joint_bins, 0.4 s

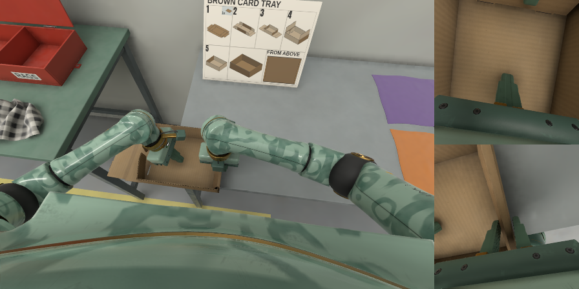R joints 46 7 -81 93 81 -115 119, 326 24 816, -2 -2 -100, -1 -100 2, 24. L joints 16 39 -40 107 79 -91 -29, 346 168 797, 0 -36 -93, -100 9 -3, 0. Torso joints 383. Base. Head 7 63. Camera 112 6 1400, 45 6 -89, 12 -99 0

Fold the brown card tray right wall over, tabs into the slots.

124 127 127 121 119 137 120 52 128 128 128 128 128 128 128 0 128 128 128 128 128 128
